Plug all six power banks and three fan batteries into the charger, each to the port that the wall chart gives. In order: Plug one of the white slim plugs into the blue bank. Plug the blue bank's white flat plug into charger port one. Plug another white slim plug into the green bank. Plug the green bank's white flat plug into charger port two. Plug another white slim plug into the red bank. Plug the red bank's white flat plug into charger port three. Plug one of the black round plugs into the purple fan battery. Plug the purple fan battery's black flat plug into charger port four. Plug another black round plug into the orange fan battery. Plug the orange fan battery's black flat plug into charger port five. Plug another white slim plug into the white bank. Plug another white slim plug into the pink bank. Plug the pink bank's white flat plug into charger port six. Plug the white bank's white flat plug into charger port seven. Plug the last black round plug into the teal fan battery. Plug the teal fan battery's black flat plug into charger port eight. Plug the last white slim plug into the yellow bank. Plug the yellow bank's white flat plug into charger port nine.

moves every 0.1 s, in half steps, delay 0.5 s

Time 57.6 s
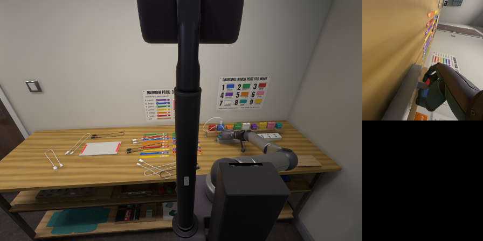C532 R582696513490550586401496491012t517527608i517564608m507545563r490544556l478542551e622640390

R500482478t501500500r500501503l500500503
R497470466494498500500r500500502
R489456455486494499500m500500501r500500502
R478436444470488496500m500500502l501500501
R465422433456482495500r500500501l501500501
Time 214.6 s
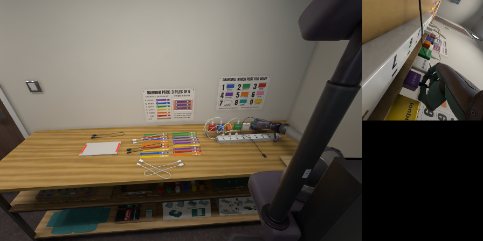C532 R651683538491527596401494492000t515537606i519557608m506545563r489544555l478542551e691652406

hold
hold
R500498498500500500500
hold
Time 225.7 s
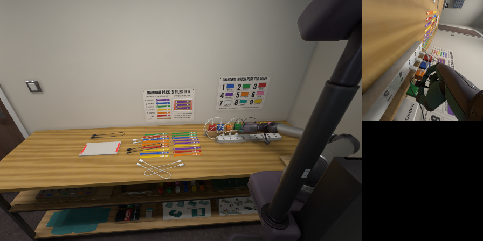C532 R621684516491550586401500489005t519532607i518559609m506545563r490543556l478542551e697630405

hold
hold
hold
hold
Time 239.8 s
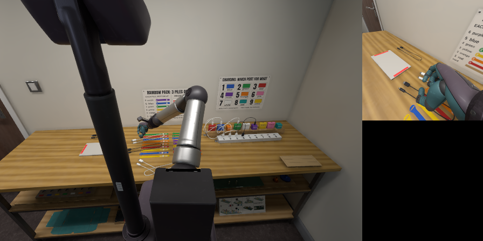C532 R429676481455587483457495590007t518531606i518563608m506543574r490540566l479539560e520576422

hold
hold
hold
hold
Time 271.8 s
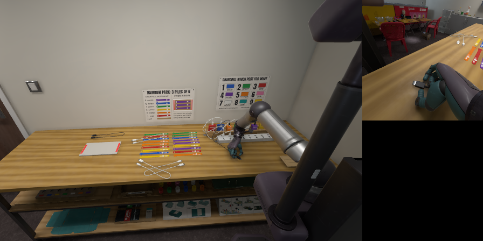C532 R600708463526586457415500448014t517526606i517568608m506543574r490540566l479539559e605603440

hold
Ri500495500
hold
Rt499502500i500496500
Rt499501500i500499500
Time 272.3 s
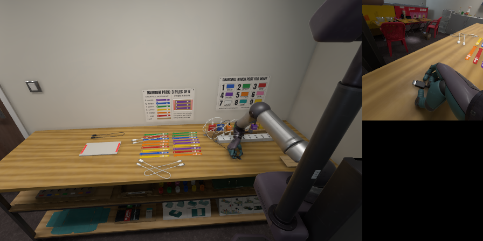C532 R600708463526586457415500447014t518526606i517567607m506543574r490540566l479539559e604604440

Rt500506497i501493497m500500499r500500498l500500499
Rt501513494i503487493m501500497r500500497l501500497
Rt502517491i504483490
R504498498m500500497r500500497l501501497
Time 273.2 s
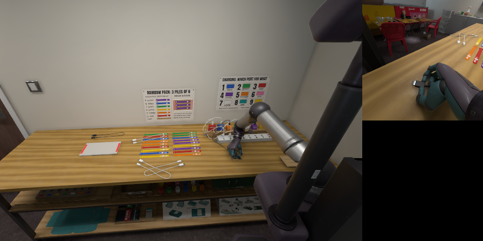C532 R600708463526586457415500447004t518532606i520560607m507543571r491540564l479539557e604604440

R542414536551514529500m500500497r499501497l500501498
R551412545558518532500m500501498
R556416552562520531500m500501498l500501499
R561424558564520529500
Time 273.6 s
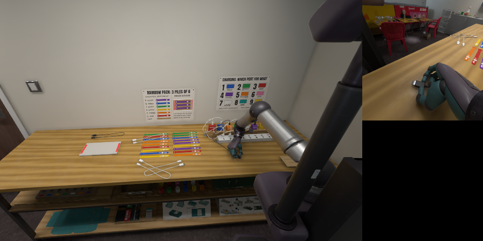C532 R600706464525588459415500447004t518532606i520560608m506543567r491540561l479539554e605602440

R561430560563520527500m500501499r500502499l500501499
R561440564565522525500
R562450568565522525500
R560464574567522523500
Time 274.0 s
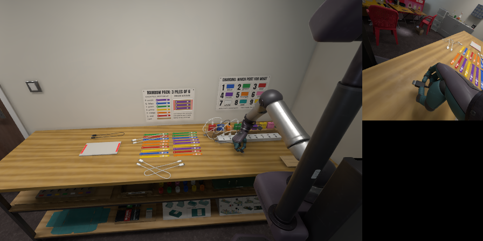C532 R605695470510598481412500453004t518532607i518560608m506544564r490541557l479541552e613583434

R561480580567520521500
R562498588568520517500
R563514594570520516500t500511495i502489494e594536514
R561526598570520514500t501513493i503487492e599556523
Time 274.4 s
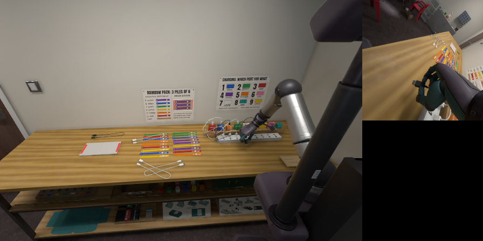C532 R614684481494599515407500464005t518532607i518560608m506545562r490542556l478542551e625569427

R559530598568520513500t501515492i503485491
R550530587559518510500t502516491i503483490
R540524568547514507500t502518490i502482488
R525516542531510505500
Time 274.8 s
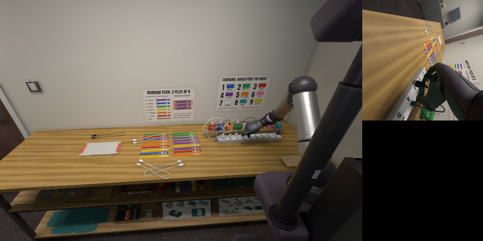C532 R623679495486585550403500475005t518532607i518560608m506545562r490543556l478542551e637567425

hold
Rt501516491i503484490
Rt501511494i503488493m500500499r500501499
Rt500508496i501491495
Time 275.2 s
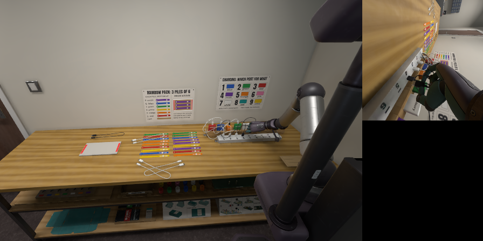C532 R632683511488561578401500485005t518533606i520560608m506545562r490543556l478542551e652576429

hold
Rt501508496m500500501
Ri502491495
R498498498
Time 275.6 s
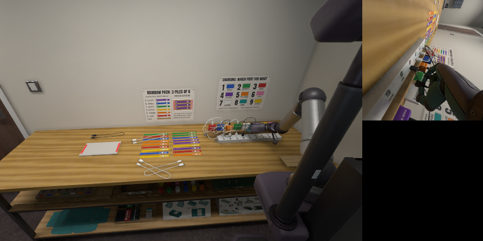C532 R635684517490550586401500489005t518533607i518560608m506545562r490543556l478542551e656582431

hold
hold
hold
hold
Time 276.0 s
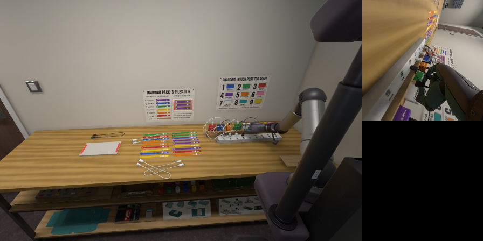C532 R635684517490550586401500489005t518533607i518560608m506545562r490544555l478542550e656582431

hold
hold
hold
hold
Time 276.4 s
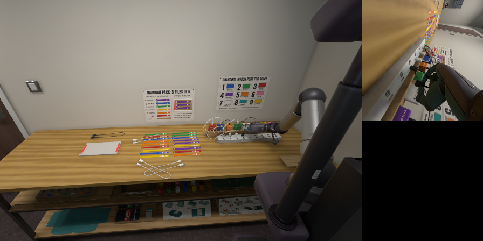C532 R635684517490550586401500489005t519532607i518560608m506545563r490544555l478542550e656582431

R500500498
R502510498500500498500
R502522498
R504532498500502498500
R504536498
R504530498502502498500
R502520498
R502512498
R500508498
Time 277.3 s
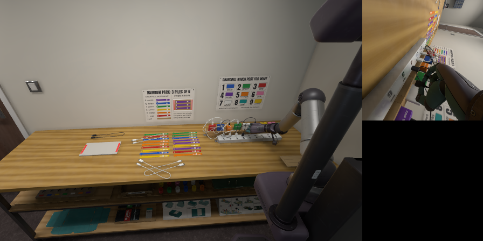C532 R635686517491550586401500489005t519532607i518560608m506545563r490544555l478542550e656583431

R500506498
R500504498
R500504498
R500504498
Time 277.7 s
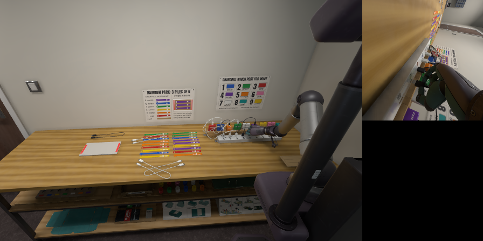C532 R635691517492550586401501490005t519532607i518560608m506545563r490544555l478542550e657586433

R500506498
hold
R502506498t500510495i502489494
R502504498t500512494i502487493
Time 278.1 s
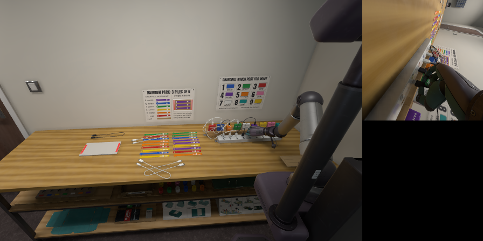C532 R635692517492550586401501490005t519532607i518560608m506545563r490544555l478542550e657587433

Rt501514493i503485492
Rt501516491i503484490
Rt502518490i504482489
Rt502519489i504480488
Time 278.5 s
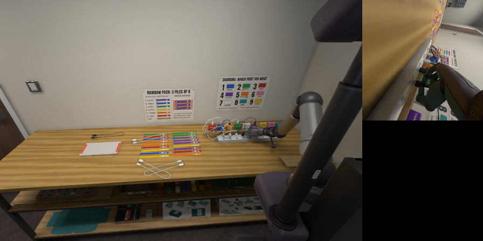C532 R635693517492550587401501490005t518532606i518560608m506545563r490544555l478542550e657588434

Rt502519489i503480487
hold
hold
hold
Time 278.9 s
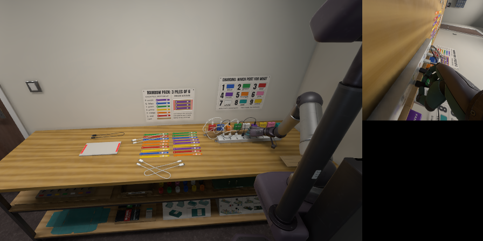C532 R635693517492550586401501490005t518533606i519560609m506545563r490544555l478542550e657588434

hold
hold
hold
hold
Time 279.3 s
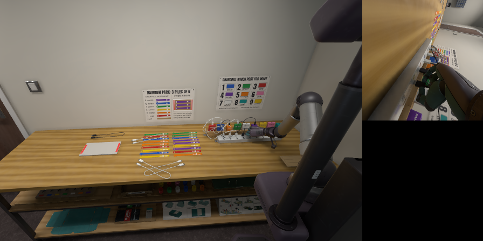C532 R635693517492550586401501490005t518533606i518560609m506545563r490544555l478542550e657588434

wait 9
R504506498499500508500
R506510499498500516500
R506514499498500518500
R506518497498500516500
R504520498499500512500
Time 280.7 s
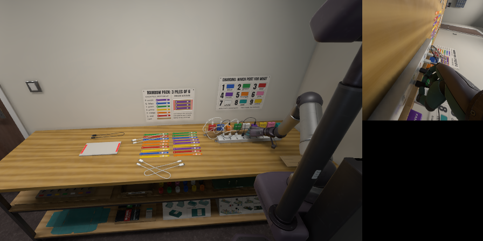C532 R635693517492550586401501490005t518533607i518560609m506545563r490544555l478542550e657588434

R504522498499500508500
R504524496
R504526496
hold
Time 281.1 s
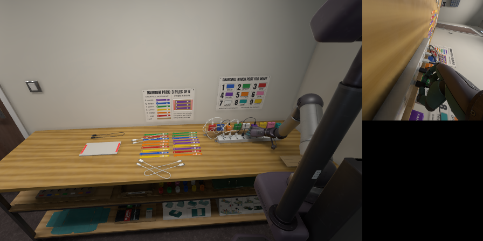C532 R636694517488549586401494490005t517533607i518560609m506545563r490544555l478542550e659590434

hold
R504508498499502490500
R502498498500502482500
R502496496500500482500
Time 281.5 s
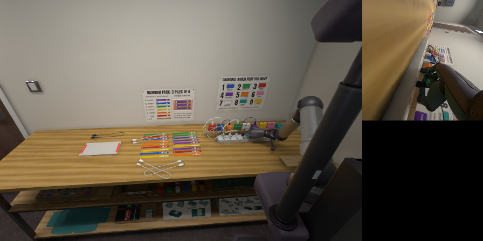C532 R635695517486549586401489490005t515533606i518560609m506545563r490544555l478542550e661594435

hold
hold
R504498498
hold
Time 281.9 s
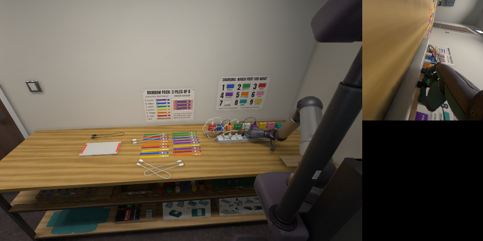C532 R635696517487549586401491490004t514533606i518561609m506545563r490544555l478542550e661594435

hold
Rt502510495i502489494
Rt499500500i500499500
R504498498t500498500i500502500
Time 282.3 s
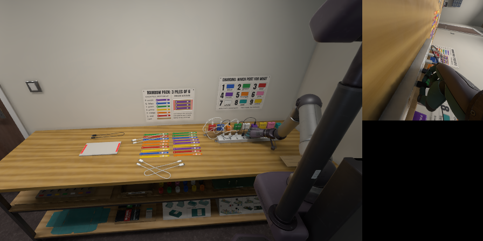C532 R635696517490550586401497490005t516533606i518561609m506545563r490544555l478542550e659591435

Rt500495500i500504500
Rt500495501i500504500
Rt500498500
hold
Rt501501500i500501499m500499504r500498504l500499503
Ri500500499m500499506
Rt502500500i500500499m500500506r500498507l501498506
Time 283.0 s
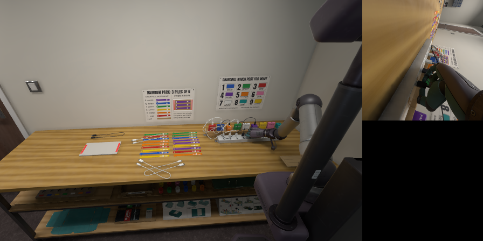C532 R636696517490550586401497490010t515530606i518564609m506545563r490544555l478542550e659591435

R501494492i500499499m500500506r500499504l500499503
R502488484m500500505
R497476470498504502500m500499504r500500502l500500502
R485464457492510505500
R464446448483520510500r500500502
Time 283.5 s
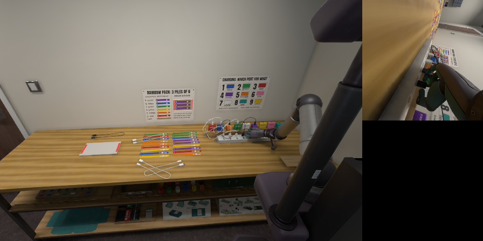C532 R636696517490550586401497490011t516529607i518566609m506544566r490542558l478541553e659591435

R441432438473532515500m500500501r500500502l501500502
R418426435466542524500
R406428436461548528500
R401434441460550535500r500499501
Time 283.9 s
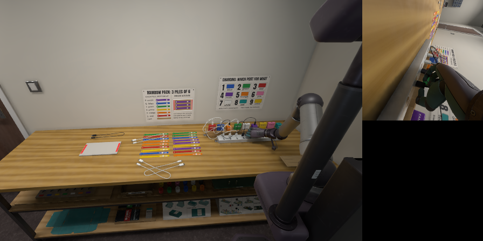C532 R636694515490550586400497490011t517529606i518565608m506544573r490541563l478540556e659589434

R400438447462550538500
R400440449466548540500
R402442450471546543500
R402442450475544545500
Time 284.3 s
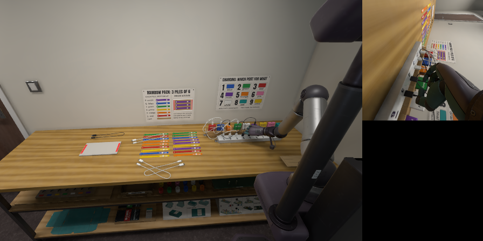C532 R629685507499559580401489506010t517529606i518565608m506543574r490541565l479540559e655575427

R402444450479542547500
R402444450483542548500
R404446450485540548500
R400448449487540548500
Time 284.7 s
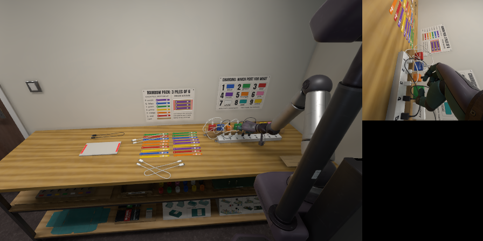C532 R613676498505575565410475536010t517529606i518565608m506543574r490540566l479540559e646562419

R398452447489538544500
R391460446487538542500
R387470444482538538500
R383478443476538537500
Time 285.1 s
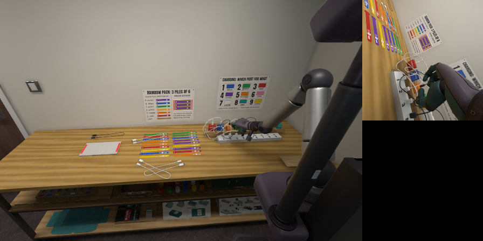C532 R597667490499584555430460560010t517529606i518565608m506543574r490540566l479540559e638555412

R381486441470538536500e437492477
R379492441468540536500e440498483
R379496439466540538500
R379498439468540540500
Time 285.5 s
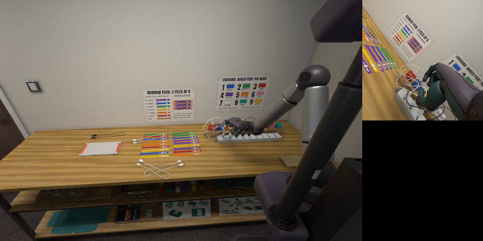C532 R580659482489586550456451575010t517529606i518565608m506543574r490540566l479540559e628550406

R380498437471542543500
R389500442477540543500
R406500448482536538500
R433502461487526528500
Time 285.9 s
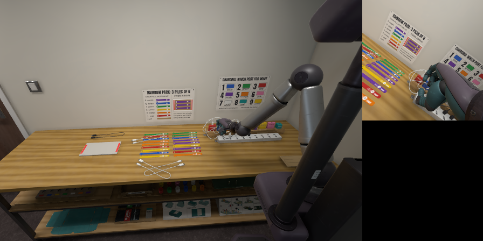C532 R561657473480589540483456588010t517529606i518565608m506543574r490540566l479540559e618549402

R463500476494516517500
hold
hold
R500498498
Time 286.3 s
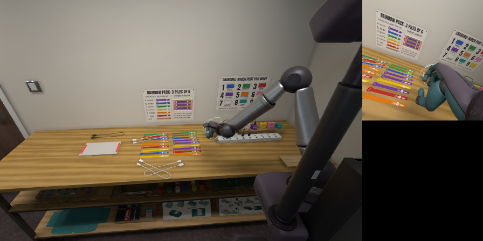C532 R541657464468589532512471595010t517529606i518565608m506543574r490540566l479540559e609551403

hold
hold
B500502500
B499510501
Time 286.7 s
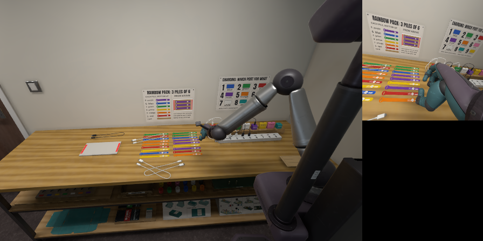C532 R532657459461586531526478594010t517529606i518565608m506543574r490540566l479540559e604553404

B498521502
B497532502
B496541502
B495549503
B495555504
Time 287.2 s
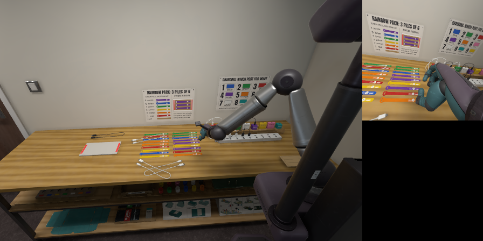C532 R531657459460586531527478594010t517529606i518565608m506543574r490540566l479540559e604554404

B495560504
B494562504
B494563505
B494561505
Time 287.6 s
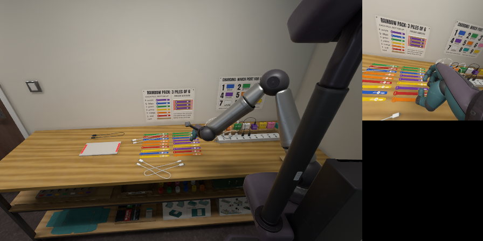C532 R515657457460586531526478594010t517529606i518565608m506543574r490540566l479540559e591554403

B495557504
B495552503
B496545503
B497536503
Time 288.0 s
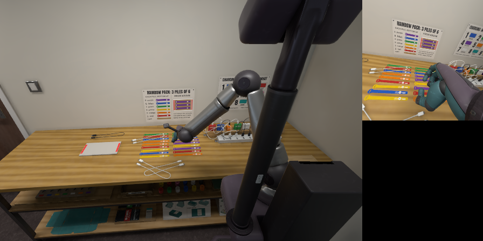C532 R488657454460586531525478594010t517529606i518565608m506543574r490540566l479540559e565554401

B498526502
B498516501
hold
hold
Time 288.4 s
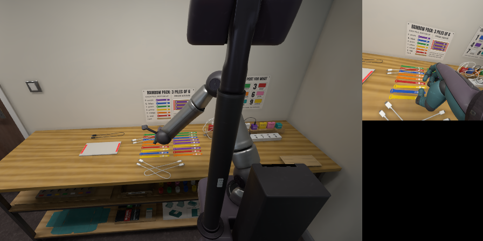C532 R462657451460586530524478595010t517529606i518565608m506543574r490540566l479540559e539553398

hold
hold
hold
hold
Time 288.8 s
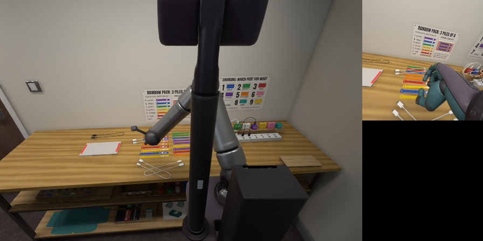C532 R451657449459586530523478595010t517529606i518565608m506543574r490540566l479540559e527553397

hold
R497520490496506502500t500502500i500498500
R491546481492512505500t500504499i500496499m500500499r500500499
R482580469486522507500t500501500i500499500m500501500
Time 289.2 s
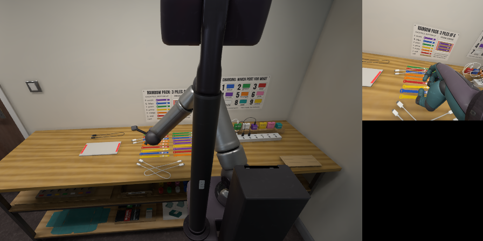C532 R452657449459586530523478595010t517529606i518565608m506543574r490540566l479540559e526553397

R477604460483528509500t501506498i501495498m500500499r500501498l500500499
R475620454479534512500t500499500i500500501m500500501r500501500l500499500
R474624452479534514500t500503499i500496499m500500499r500500499l500500499
R479612457481532513500t500497501i500502501m500500501r500500501l500500501
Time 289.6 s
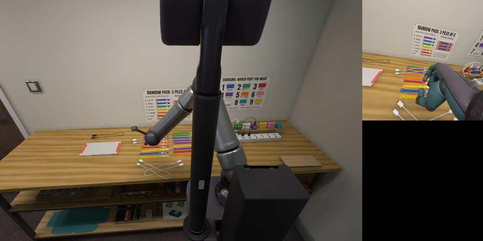C532 R452658449459586530525479595009t517530606i518564608m506543574r490540566l479540559e526554397

R483590465487526511500t500498501i500502500
R490558477490516507500
hold
R500510494498504502500
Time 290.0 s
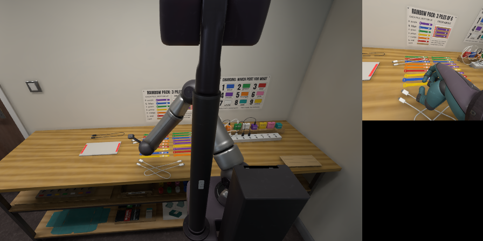C532 R447675443459587527540490591004t518533605i518561607m506543574r490541565l479539559e516563403

hold
hold
hold
hold
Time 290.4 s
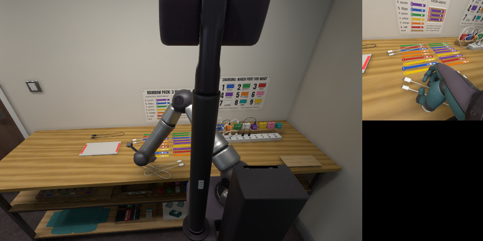C532 R444689438458587526552499586007t518531606i518563608m507543574r490540566l479539560e506575408

hold
R504498498
hold
R504498500
R504498500
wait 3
R490508507504498498500
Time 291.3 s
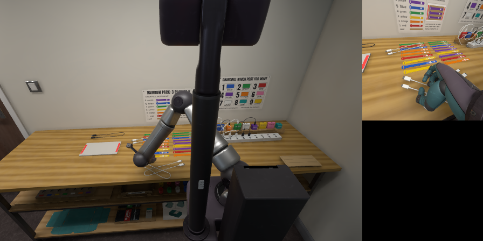C532 R444689437458587526553500585007t518531606i518563608m507543574r490541566l479539560e506576408

R479518516508498495500
R462534529512496493500
R451544538516496493500
R449558540515496491500
R455566537516496493500
R468566526
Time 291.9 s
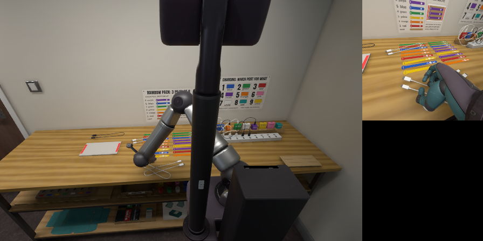C532 R444690438458587527552499585007t518531606i518563608m507543574r490541566l479539560e506576408

R481558513508498497500
R490538501504494500500
R493520490502488500500
R491508481498478502500
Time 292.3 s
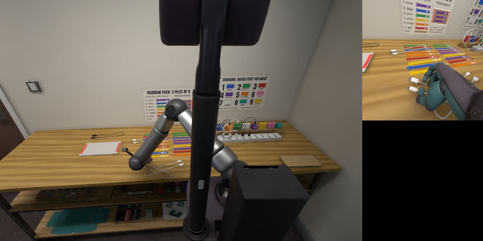C532 R437698444461586532550490586007t518531606i518563608m507543575r490541566l479539560e498585408

R488502475492470503500
R490504479482474507500
R495506486477484510500
R500504494479492510500
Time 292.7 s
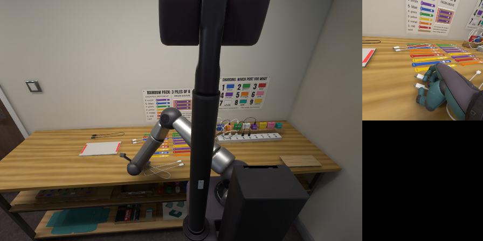C532 R433706447462586535548486586007t518531606i518563608m507543575r490541566l479539560e492596408

hold
hold
hold
hold
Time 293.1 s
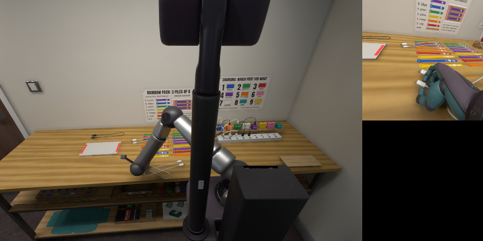C532 R431708443456586525536492593007t518531606i518563608m507543575r490541566l479539560e494594409

hold
R502496498t499505500i500495500
R502492498
Rt500504500
